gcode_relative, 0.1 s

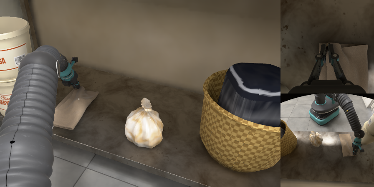R 304 847 187, 32 43 -84, 80 -60 -1, 5. Camera 156 -227 870, 36 74 -57, 91 -41 5

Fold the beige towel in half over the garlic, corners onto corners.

G91 G1 X-4.6 Y-6.7 Z15.9 A0.0 B0.0 C0.0 S24.2
